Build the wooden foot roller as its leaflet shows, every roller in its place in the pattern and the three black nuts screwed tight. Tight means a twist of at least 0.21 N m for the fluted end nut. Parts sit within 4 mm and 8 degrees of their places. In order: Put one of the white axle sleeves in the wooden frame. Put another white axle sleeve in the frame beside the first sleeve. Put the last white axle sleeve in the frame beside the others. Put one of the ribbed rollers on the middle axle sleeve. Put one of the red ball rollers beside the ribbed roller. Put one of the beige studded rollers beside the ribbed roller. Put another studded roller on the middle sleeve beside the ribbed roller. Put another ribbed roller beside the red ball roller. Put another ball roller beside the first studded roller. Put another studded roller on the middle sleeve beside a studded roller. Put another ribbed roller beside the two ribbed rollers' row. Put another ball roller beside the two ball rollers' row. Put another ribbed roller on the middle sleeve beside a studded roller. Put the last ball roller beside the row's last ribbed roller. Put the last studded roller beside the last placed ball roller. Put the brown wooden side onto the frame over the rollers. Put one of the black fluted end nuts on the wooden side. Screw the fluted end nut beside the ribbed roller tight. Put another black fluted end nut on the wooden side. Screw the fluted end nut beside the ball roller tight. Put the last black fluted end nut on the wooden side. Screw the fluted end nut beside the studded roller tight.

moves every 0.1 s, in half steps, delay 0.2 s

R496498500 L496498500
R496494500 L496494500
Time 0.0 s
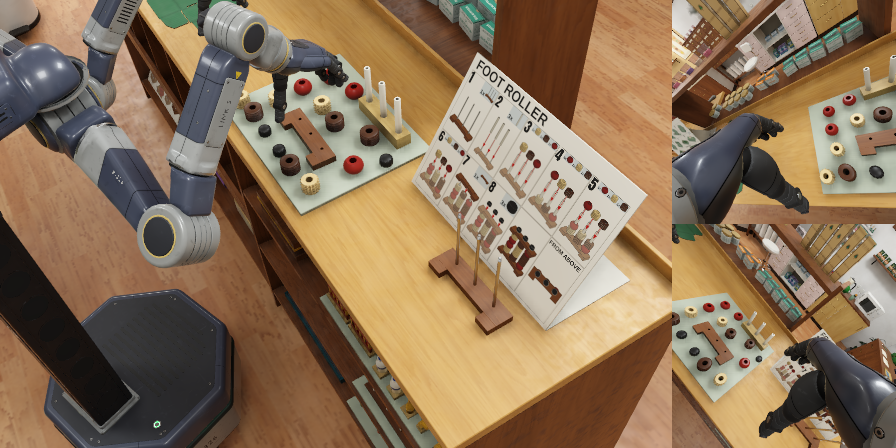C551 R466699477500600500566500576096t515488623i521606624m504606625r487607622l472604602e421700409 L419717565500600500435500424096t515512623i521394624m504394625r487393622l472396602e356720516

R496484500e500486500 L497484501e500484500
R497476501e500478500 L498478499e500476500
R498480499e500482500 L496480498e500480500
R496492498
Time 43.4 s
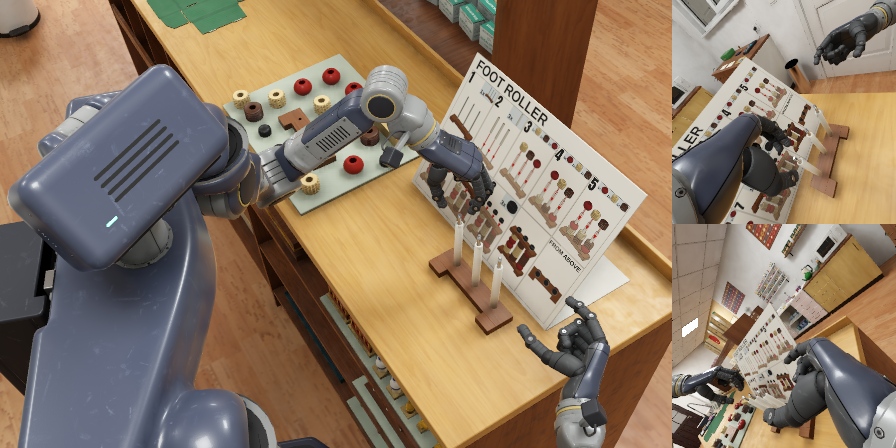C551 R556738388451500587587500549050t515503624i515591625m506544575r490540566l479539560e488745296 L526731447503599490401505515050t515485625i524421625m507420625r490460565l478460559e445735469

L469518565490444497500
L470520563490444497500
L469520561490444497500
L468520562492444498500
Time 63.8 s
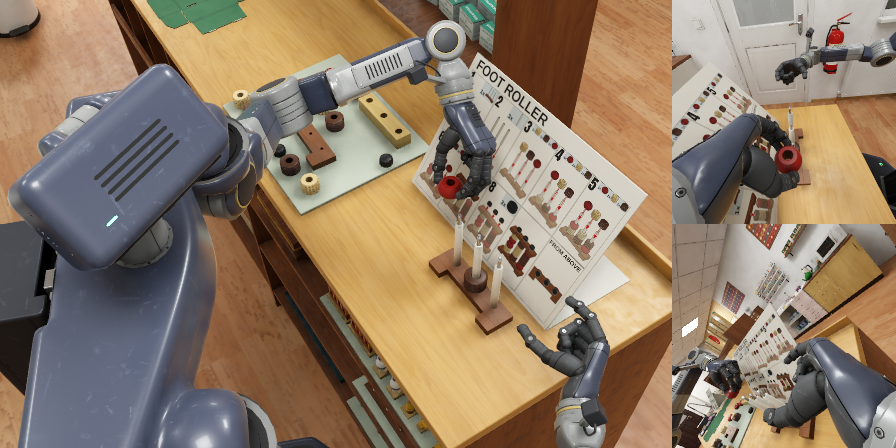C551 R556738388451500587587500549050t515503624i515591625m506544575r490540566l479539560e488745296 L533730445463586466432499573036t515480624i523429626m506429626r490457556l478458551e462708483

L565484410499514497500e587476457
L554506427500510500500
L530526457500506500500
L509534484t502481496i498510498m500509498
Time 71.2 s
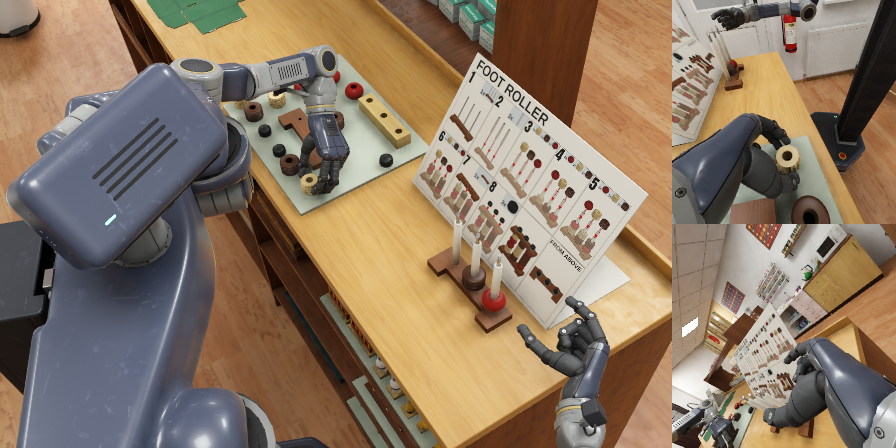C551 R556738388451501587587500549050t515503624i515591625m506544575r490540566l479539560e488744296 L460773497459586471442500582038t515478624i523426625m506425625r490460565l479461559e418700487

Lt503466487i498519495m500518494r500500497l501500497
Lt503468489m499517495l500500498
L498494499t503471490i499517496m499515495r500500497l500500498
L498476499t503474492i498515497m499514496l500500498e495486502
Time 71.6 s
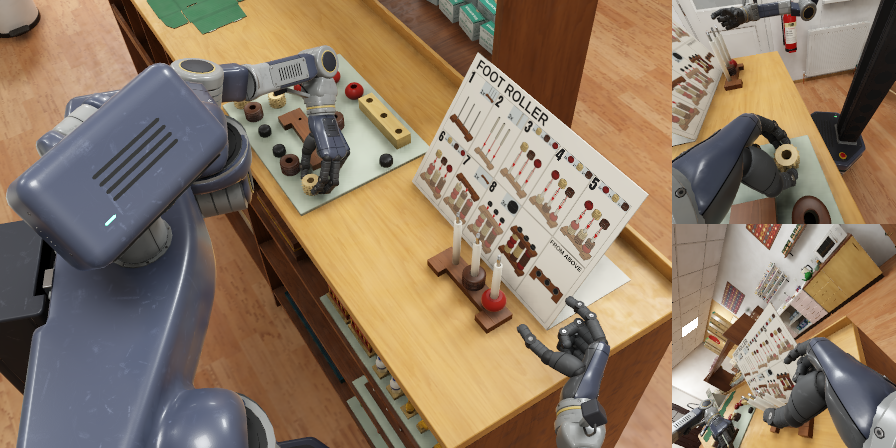C551 R556738388451501587587500549050t515503624i515591625m506544575r490540566l479539560e488744296 L460773497459586471442500582034t515476624i524427625m506426624r491460561l479461555e418700488

L499456497t502477493i498512497m500511497r500499497l500499498e489474503
L514436487501496498500t502480495i498511498m500510498l500499498e483466502
L535422473501488498500t502483496i499510498m500509498e481466501
L562430457500478500500t502484496r499499499l500499499e488474500
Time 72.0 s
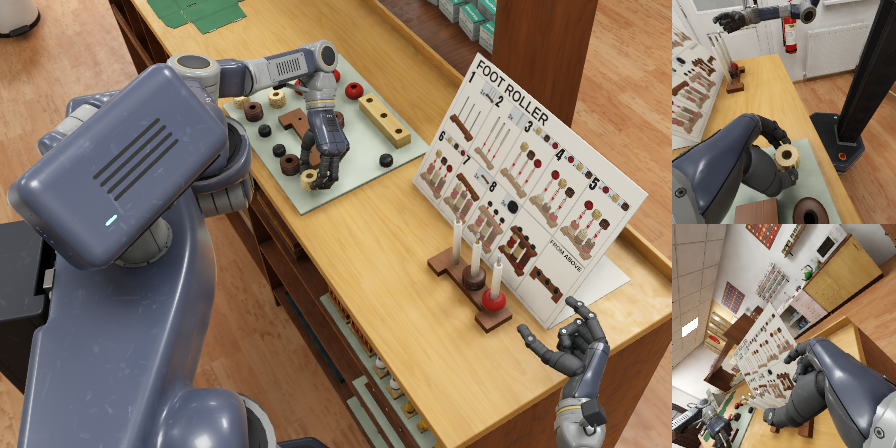C551 R556738388451501587587500549050t515503624i515591625m506544575r490540566l479539560e488744296 L461765496460587471441500581035t515477624i523427625m506426625r491459558l479460552e416695488

L587444440498472499500t501484496i499509498m500508498e501484503
L597452435498468499500t501483496r499499499l500499499e505490503
L598452433500468500500t501481495i499510498m500509497r500499499e509488505
L595452434500468500500t501479494i499511498m500510497e511484506
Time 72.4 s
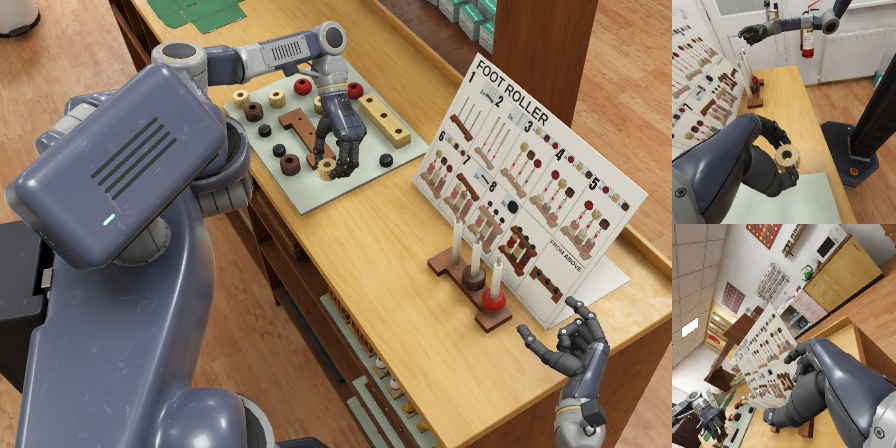C551 R556738388451501587587500549050t515503624i515591625m506544575r490540566l479539560e488744296 L479752485466587464427500568035t515477624i523427625m506427625r490458557l478459551e414690488

L596452432498468499500r500499499e517484507
L596452432498468499500t502478494
L598452433501466498500
L597454435501466498500e538474509
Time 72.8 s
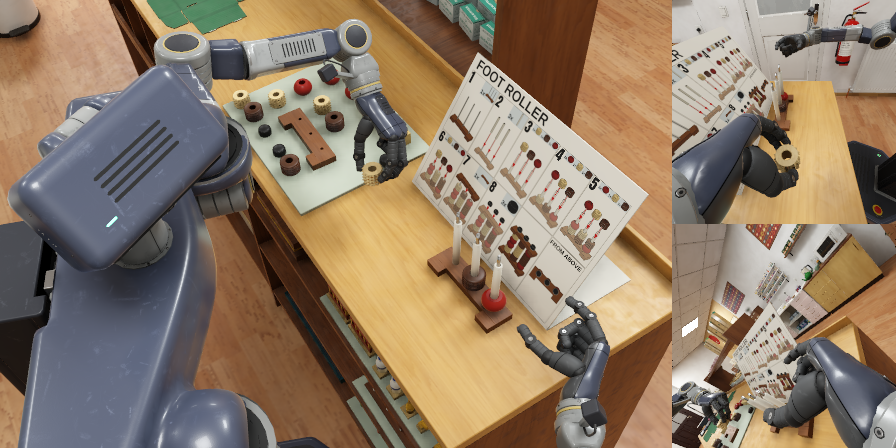C551 R556738388451500587587500549050t515503624i515591625m506544575r490540566l479539560e488745296 L500742470475586457413500550035t515477624i523427625m506427625r490457556l478458551e418687490

L595454434499468497500e547466510
L589456437499470497500
L577464446501474498500
L552486462500482500500
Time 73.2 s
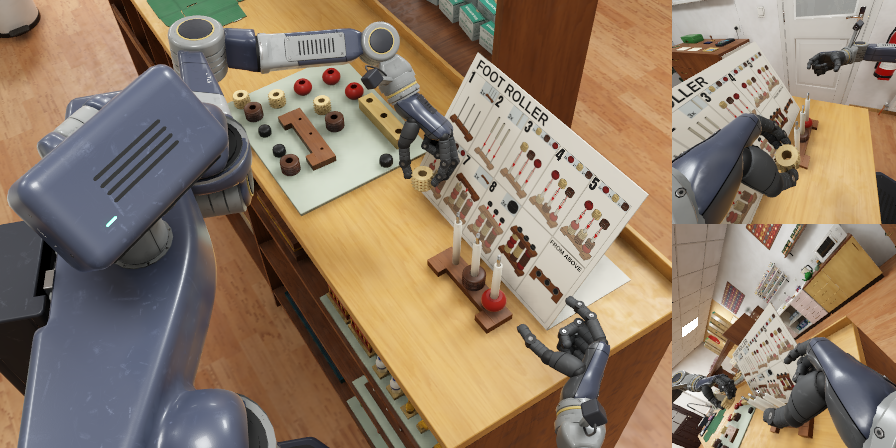C551 R556738388451501587587500549050t515503624i515591625m506544575r490540566l479539560e488744296 L519733458484587452405500531035t515477624i524427625m506427625r490457556l478458551e427680492

L530506478501488498500t501479494
L512510491
L502504496
hold
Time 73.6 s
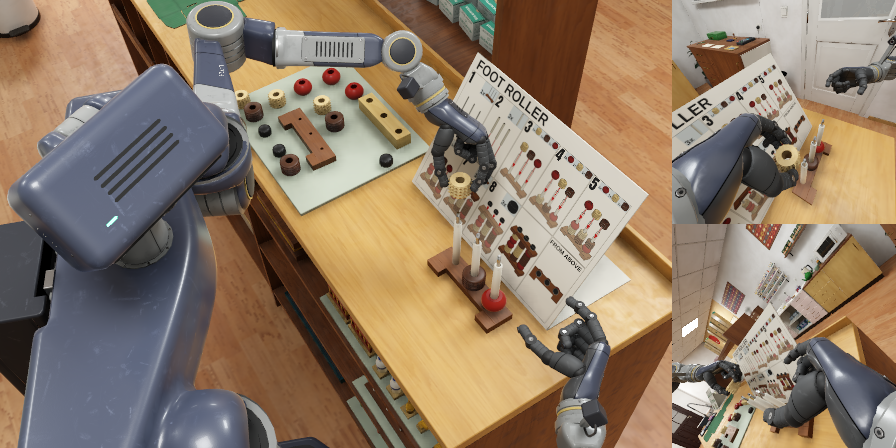C551 R556738388451500587587500549050t515503624i515591625m506544575r490540566l479539560e488745296 L530731451490587451402500519035t515477624i524427625m506427625r490457556l478458551e433678492

hold
L492500482e503492499
L486502467e498490499
L486512463e503498499
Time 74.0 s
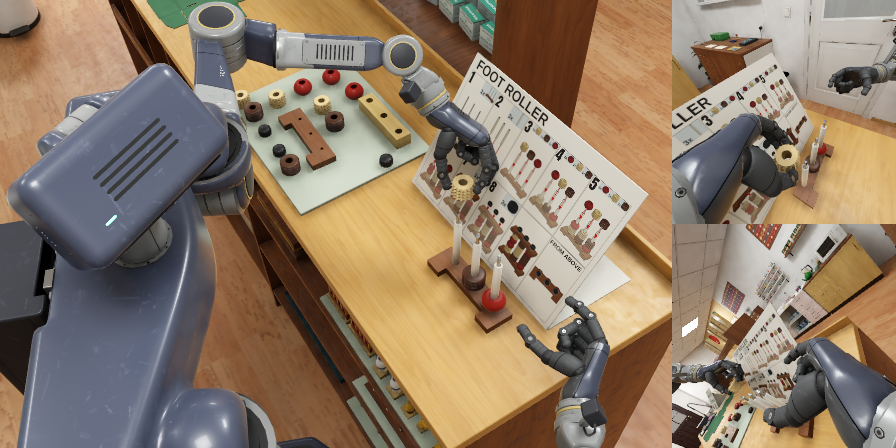C551 R556738388451500587587500549050t515503624i515591625m506544575r490540566l479539560e488745296 L530732451491587451402500519035t515477624i523427625m506427625r490457556l478458551e433677492

L488524468e504506500
L493536480e506516501
L497542494e506526501
L498542499e508526502
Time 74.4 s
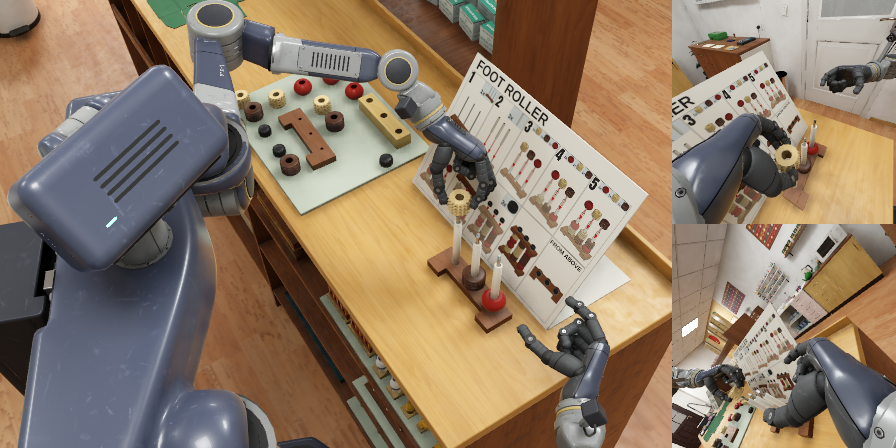C551 R556738388451501587587500549050t515503624i515591625m506544575r490540566l479539560e488745296 L528737444491587451402500519035t515477624i524427625m506427625r490457556l478458551e433678492

L498540499e512524500
L499548497500500500500e512530500
L497560496e510540499
L496568498e506546497
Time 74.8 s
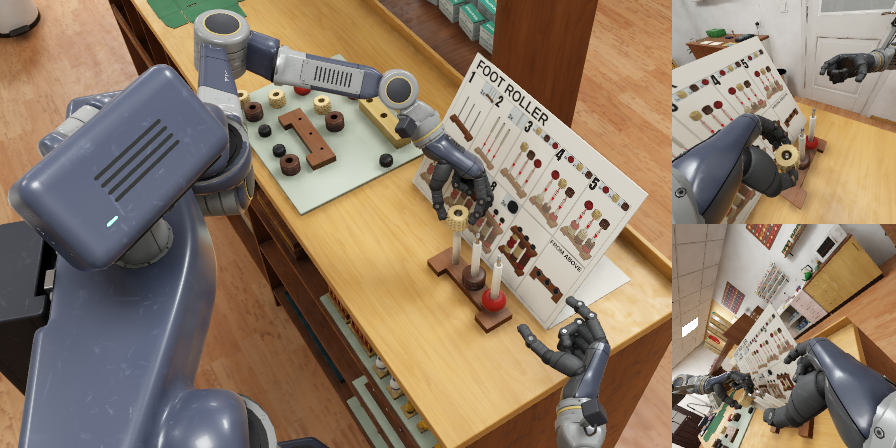C551 R556738388451501587587500549050t515503624i515591625m506544575r490540566l479539560e488745296 L528747444490587451402500519035t515477624i524427625m506427625r490457556l478458551e434684492

L498570499e507548495
L498570499e510544494
L498566499t501484496i499509498m500508498e511542492
L498552499t500495499i500503499m500503499e508534493
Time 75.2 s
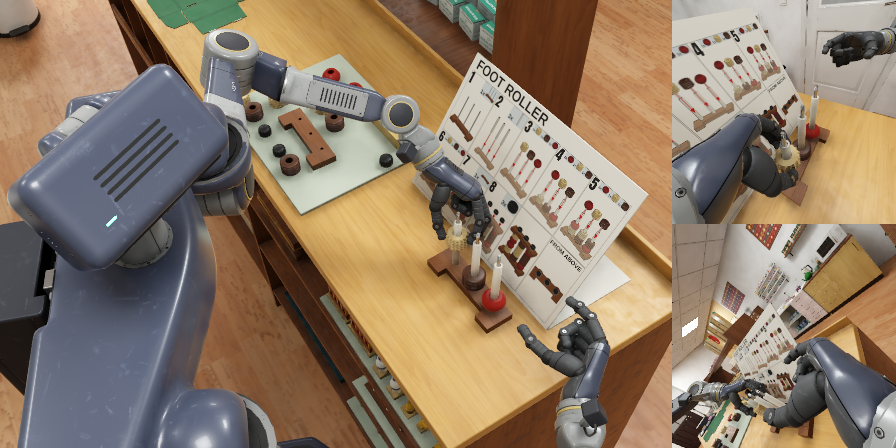C551 R556738388451501587587500549050t515503624i515591625m506544575r490540566l479539560e488745296 L528760444490587451402500519035t515477624i524427625m506427625r490457556l478458551e435694491

L499538497t500501500i500499500m500499500e506526494
L499518497t500502500i500498500m500498500e506514497
L498504499t500502500i500497500m500497500
Lt500501500
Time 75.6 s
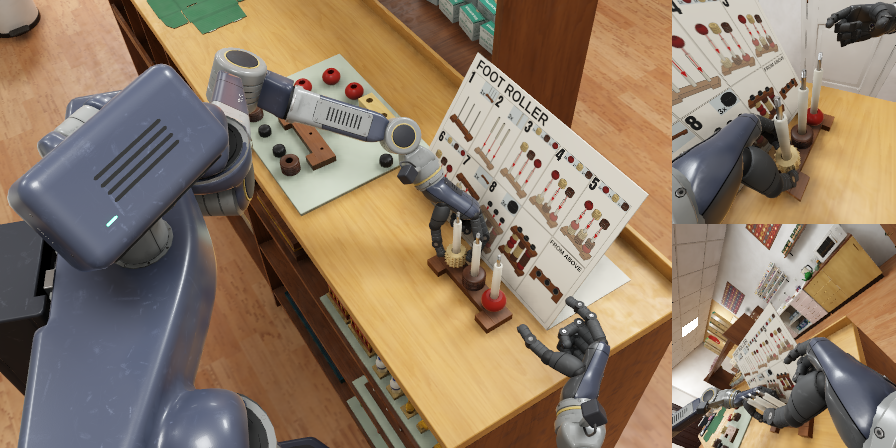C551 R556738388451501587587500549050t515503624i515591625m506544575r490540566l479539560e488745296 L528771444490587451402500519038t515479624i524426625m506426625r490457556l478458551e436700490

Li500499500m500499500
Lt500502500m500501500r500501502l500501501
Lr500502506l500502505
L499494497r500501504l500501504
L499478497r500501507l501501506
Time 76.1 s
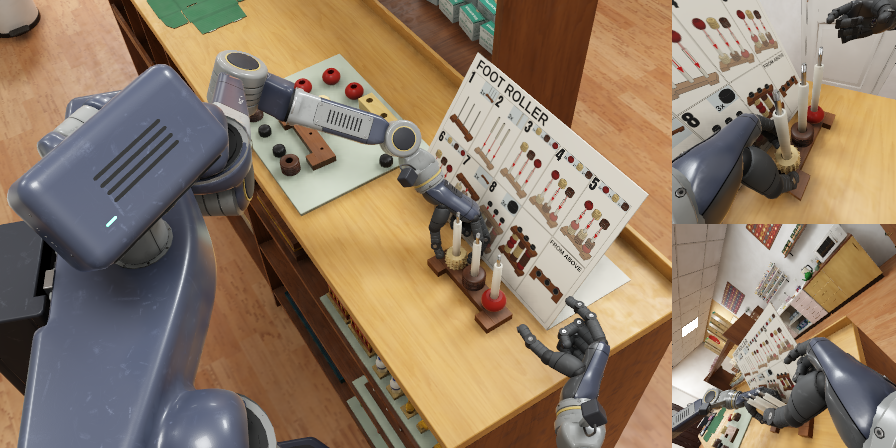C551 R556738388451500587587500549050t515503624i515591625m506544575r490540566l479539560e488745296 L528771444491587451402500519042t515481624i524424625m506424625r490459558l478460552e436700490

L496456498
L497424501r500501504l501501504e497450510
L498400499r500500502e494434511
L496382498e489428508
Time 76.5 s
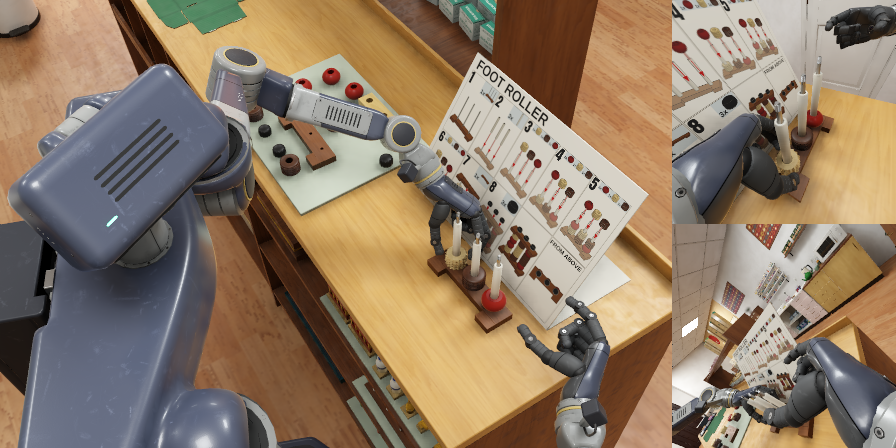C551 R556738388451500587587500549050t515503624i515591625m506544575r490540566l479539560e488745296 L528765444491587451402500519043t515482624i524424625m506424625r490460564l479461558e435694491

L496382498e488432505
L497424496e488484500
Le490550497
L498498499e490584493
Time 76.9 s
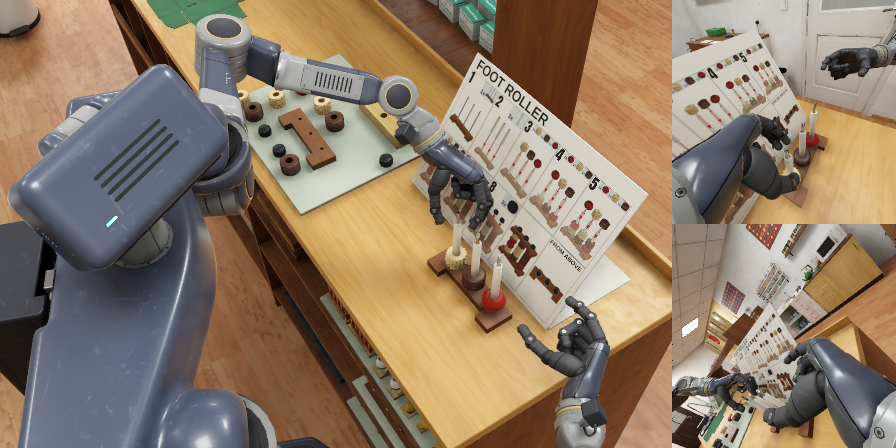C551 R556738388451500587587500549050t515503624i515591625m506544575r490540566l479539560e488745296 L527741444491587452402500519043t515482624i524424625m506424625r490460566l479461560e432682492

Le495584488
Le500582484
Le505582478
Le508582473
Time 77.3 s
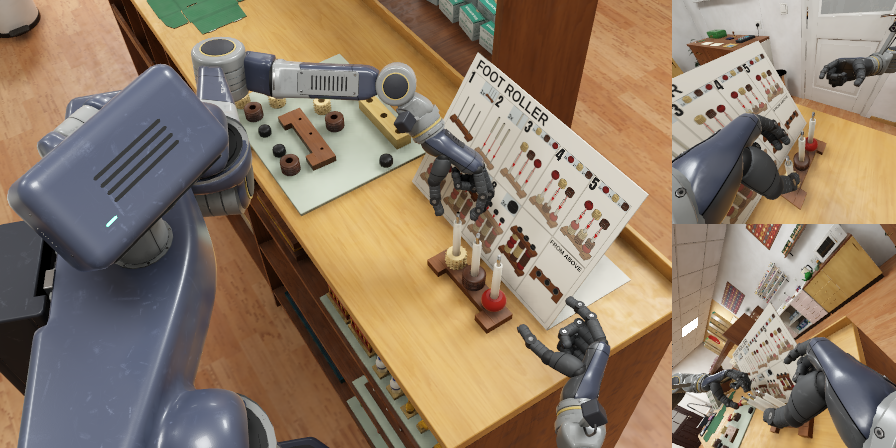C551 R556738388451501587587500549050t515503624i515591625m506544575r490540566l479539560e488745296 L527740444491587451402500519043t515482624i524424625m506424625r490460566l479461560e430700490

Le515580469
Le519578465
Le522574460
L499498497e527568455
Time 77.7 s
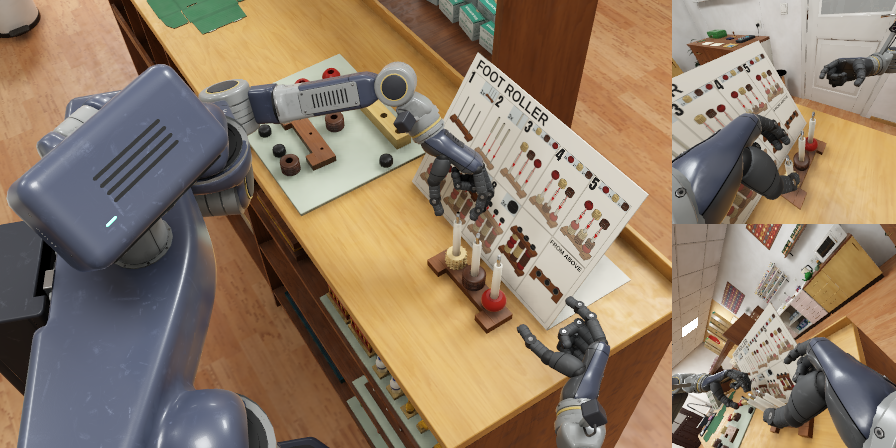C551 R556738388451500587587500549050t515503624i515591625m506544575r490540566l479539560e488745296 L527740444491587451402500519043t515482624i524424625m506424625r490460566l479461560e432718483

Le530564453
Le533558452
Le536552451
L497496501t500503500i500497500m500497500e534542455
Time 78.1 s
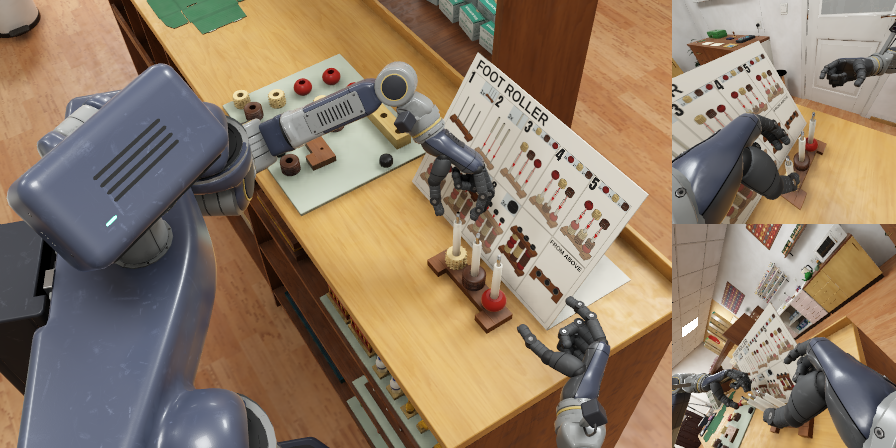C551 R556738388451501587587500549050t515503624i515591625m506544575r490540566l479539560e488745296 L528740444491587451402500519043t515482624i524424625m506424625r490460566l479461560e438732473

L489470517500496500500t500506500i500495500m500494500e516510488
L474440538501488498500e495480522
L456454569503478499500
L441494595500470500500
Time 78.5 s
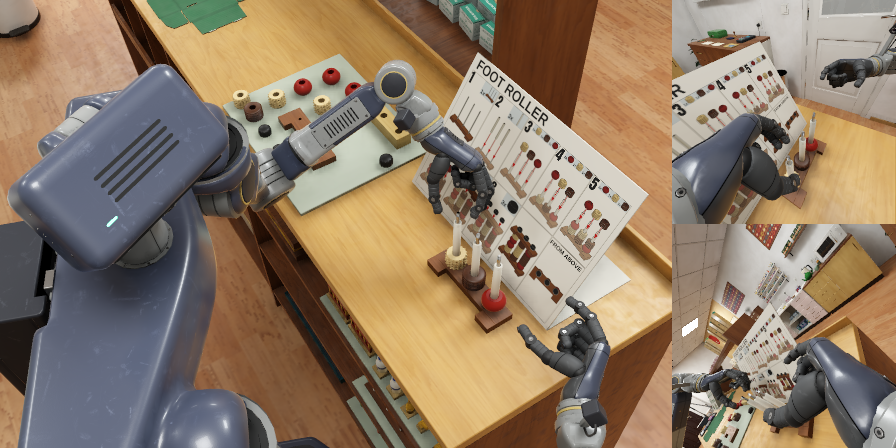C551 R556739388451500587587500549050t515503624i515591625m506544575r490540566l479539560e488745296 L525734448493587451401501515052t515486624i524420625m506419625r490460566l479461560e441735469

L434520608498466499500
L433526610499466502500
L436524609499466502500
L436524609502466501500
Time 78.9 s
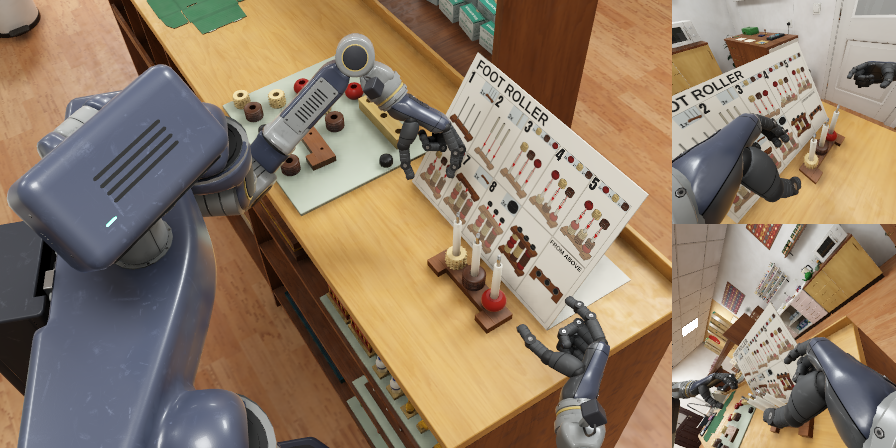C551 R555738388451501587587500549050t515503624i515591625m506544575r490540566l479539560e488745296 L512736471506587450401501490054t515488624i524419625m506418625r490460566l479461560e430739465

L434526608502466501500
L434524608500464500500
L434524608500464500500e489502494
L434524608502466501500e501502498
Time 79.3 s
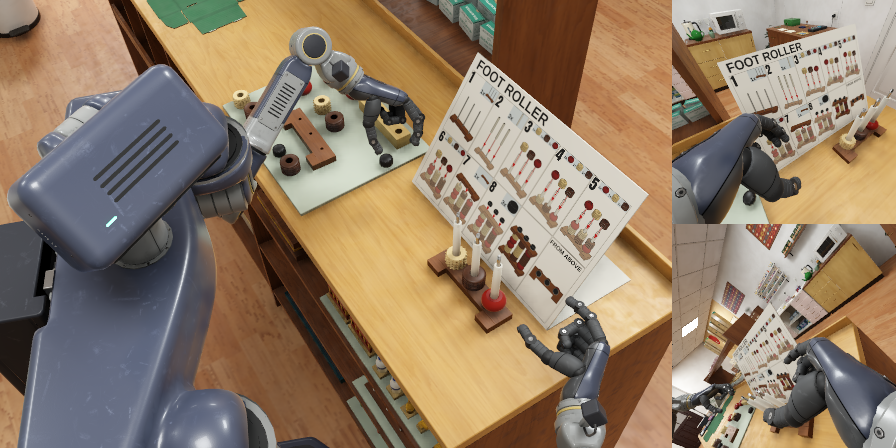C551 R556738388451500587587500549050t515503624i515591625m506544575r490540566l479539560e488745296 L499741495518586453407500464054t515488624i524419625m506418625r490460566l479461560e423740462

L435524606502466501500e507498504
L435524606502464501500e513496509
L435524606502464501500e512490516
L437522607502466501500e514484521
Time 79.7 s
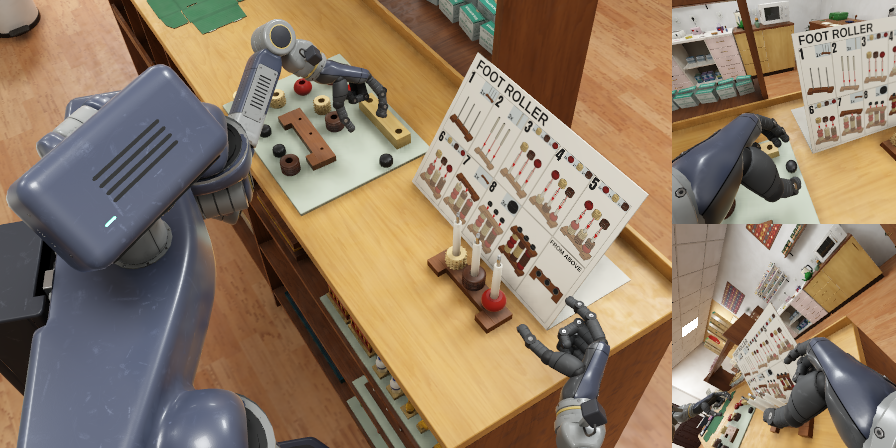C551 R556738388451501587587500549050t515503624i515591625m506544575r490540566l479539560e488745296 L485747519530586459419500441054t515488624i524419625m506418625r490460566l479461560e424740463

L436522609502464501500e507478529
L437524607502464501500e497472530
L442524598502468501500e493470530
L450526584502472501500e494470528
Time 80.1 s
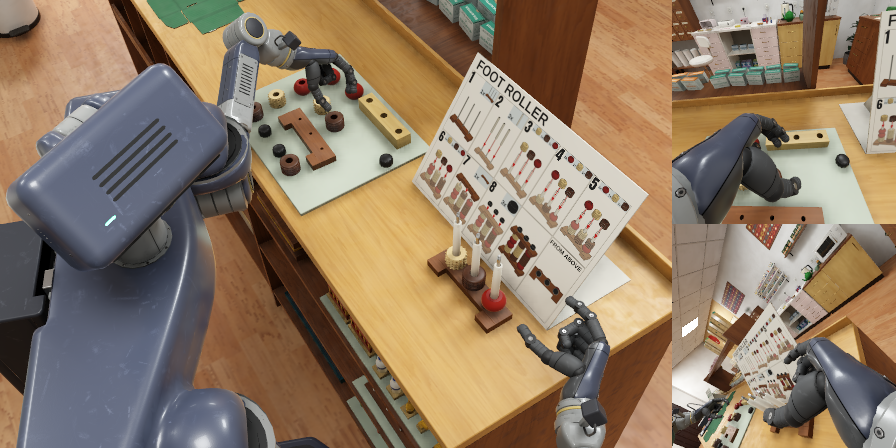C551 R556738388451501587587500549050t515503624i515591625m506544575r490540566l479539560e488745296 L471753543539586468438499422054t515488624i524419625m506418625r490460566l479461560e425735468

L468532555502480501500
L486534526504490502500
L496522507
L500506500
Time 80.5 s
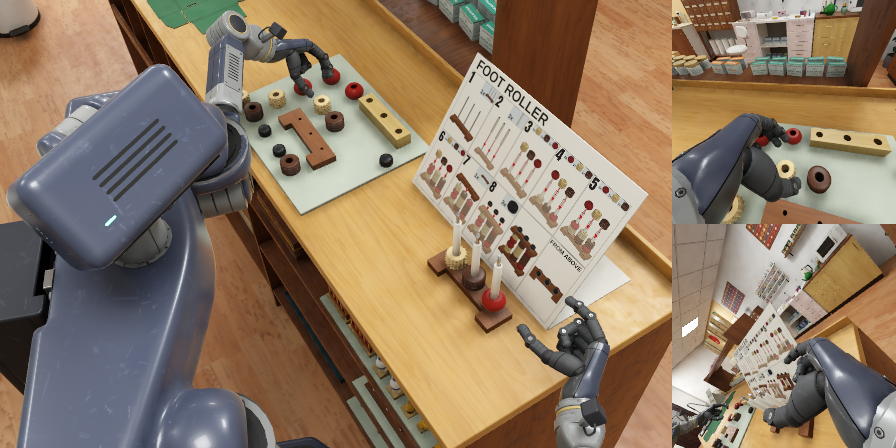C551 R555738388451501587587500549050t515503624i515591625m506544575r490540566l479539560e488745296 L464760556543586474450499414054t515488624i524419625m506418625r490460566l479461560e424731472

hold
hold
hold
hold
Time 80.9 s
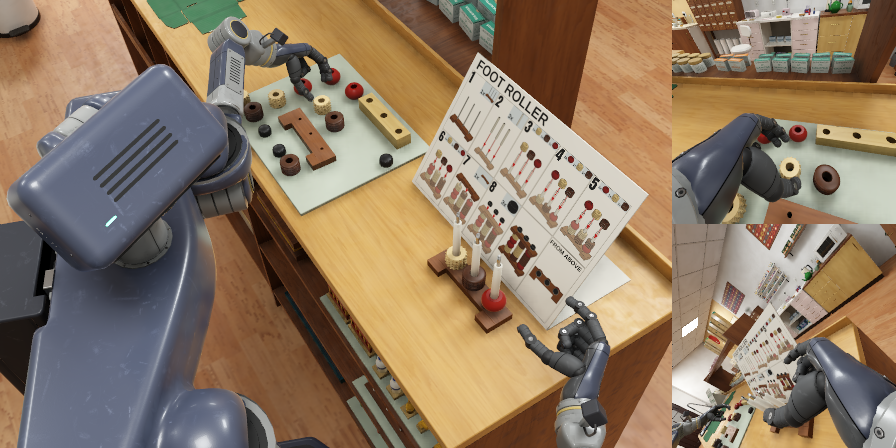C551 R556738388451501587587500549050t515503624i515591625m506544575r490540566l479539560e488745296 L464761557543587475450500413054t515488624i524419625m506418625r490460566l479461560e424731472

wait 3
L501514498499498497500
L501532498
L501540498
L498538499t500495500i500504500m500504500
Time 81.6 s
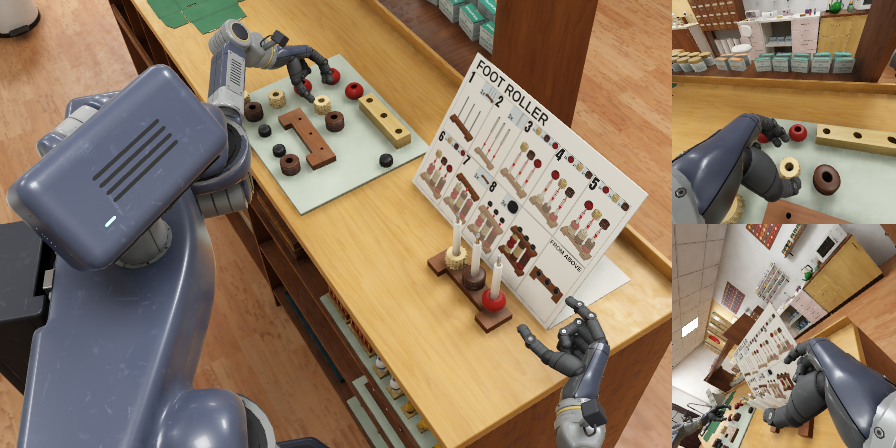C551 R556738388451501587587500549050t515503624i515591625m506544575r490540566l479539560e488745296 L464766556544586475451500413054t515488624i524419625m506418625r490460566l479461560e425732472

L496534498t500489500i500511500m500511500
L496526498t500496500i500502500m500501500
L498514499t501485498i499506499m500506499r500500498l500500498
Lt500497500i500504500m500504500r500500501l500499500
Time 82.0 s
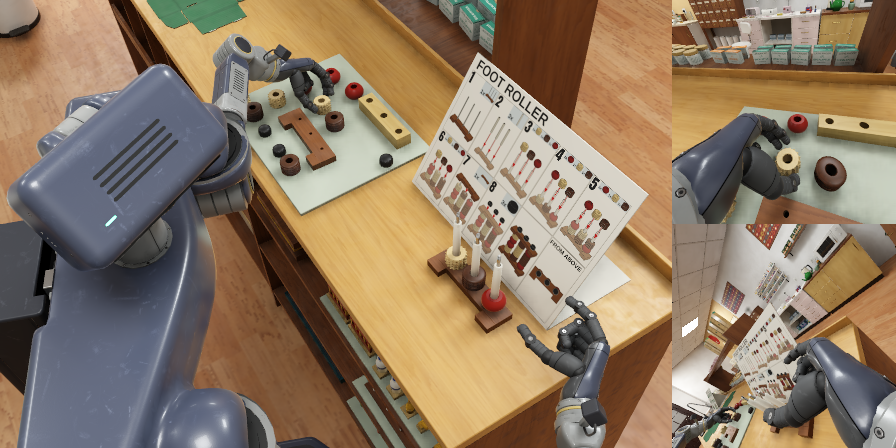C551 R556738388451501587587500549050t515503624i515591625m506544575r490540566l479539560e488745296 L464772557544586475450500413040t515481624i524426625m506425625r490460566l479461560e426733471

L499498497t500502500i500501500m500504500r500500501l500500501
Lt501491498i500504499m500503499r499500500l500500501
Lt502474493i499509498m500508497r500500497l500500497
Lt504463487i498516496m500514495l501500497
